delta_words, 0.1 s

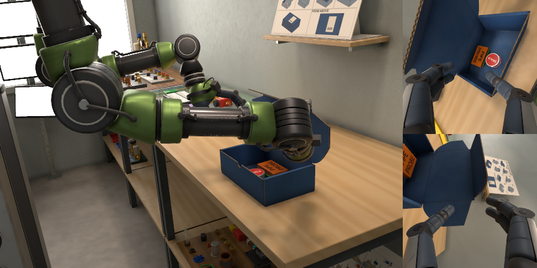R 216 287 847, 34 0 94, -3 -100 0, 58, tips 0 -38 145, 12 37 146, -12 37 147. L 67 320 1025, 72 70 0, -58 59 -56, 57, tips 0 38 146, 12 -37 147, -12 -37 146. Base. Camera 1301, -3 33 94, 100 9 0

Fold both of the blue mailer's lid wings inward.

R right 9 up 10 near 3 tipnear 1 cw 12 tipleft 24 open 1t500500500i500500500m500500500 L right 3 up 33 away 70 tipnear 19 ccw 15 tipleft 6 open 1t500501500i500500500m500500500 B500500500
